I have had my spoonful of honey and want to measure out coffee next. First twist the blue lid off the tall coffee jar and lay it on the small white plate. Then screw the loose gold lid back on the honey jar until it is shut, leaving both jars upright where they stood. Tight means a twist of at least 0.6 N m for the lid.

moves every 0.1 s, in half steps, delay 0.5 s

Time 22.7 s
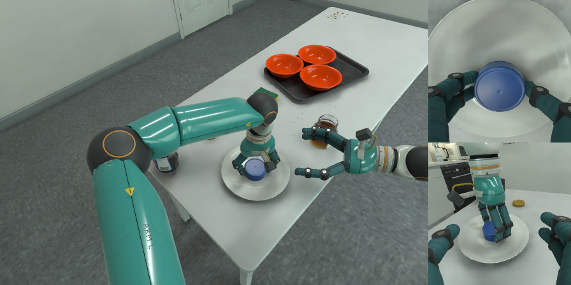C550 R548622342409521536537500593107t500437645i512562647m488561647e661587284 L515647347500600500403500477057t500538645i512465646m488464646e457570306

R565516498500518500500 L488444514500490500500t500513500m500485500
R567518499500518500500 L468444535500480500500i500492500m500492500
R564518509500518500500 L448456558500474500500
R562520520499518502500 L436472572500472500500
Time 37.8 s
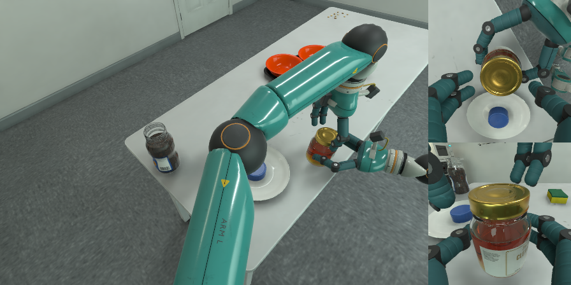C550 R563634353415520549550501587059t500462644i512538646m488539646e667621273 L560618355500600500513500401080t500551645i512455646m488454646e502575310

R518500533500514500500e494532499 L494482487
R520502534499516502500 L494484490
R520500537500518500500 L493482489
R522510542500522500500 L490478485e487480495
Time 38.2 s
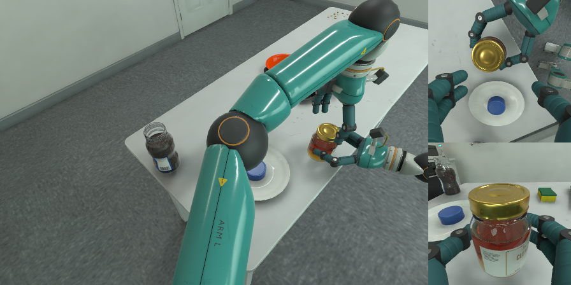C550 R566634359419521555557501582059t500462644i512538646m488539646e667617275 L558607352500600500513500401085t500552645i512450646m488449646e502569309

R524520543500524500500 L488476484e484470491
R516528525500518500500 L492476486
R505528507502510501500 L494482490
R500518500 L497492494
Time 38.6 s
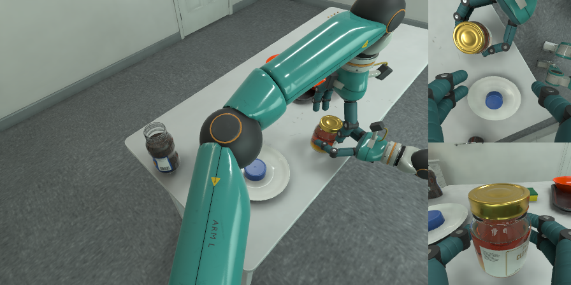C550 R570635366426521564566501576059t500462644i512538646m488539646e666619276 L557603350500600500513500401085t500552645i512450646m488449646e500567308

R498504499500502500500
hold
L500500500
Rt500522496i500481497m500480497
